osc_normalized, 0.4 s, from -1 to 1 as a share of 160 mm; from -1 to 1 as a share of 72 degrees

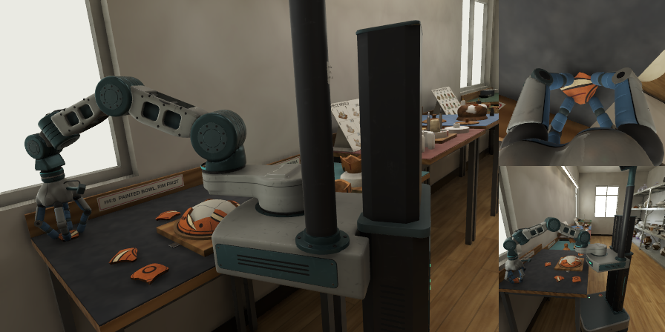R 726 111 24, 4 -5 -100, 62 78 -1, 47, tips 0 -33 158, 35 0 158, 0 34 157, -34 0 158. Base. Camera -218 677 371, 47 -86 -22, -88 -46 -11

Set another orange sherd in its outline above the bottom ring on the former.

[0.000, 0.000, 0.000, 0.000, 0.000, 0.000, 0.42, 0.000, -0.023, 0.001, -0.038, 0.000, 0.003, 0.000, 0.007, 0.004, 0.005, 0.000, 0.004, 0.000, 0.000, 0.000]
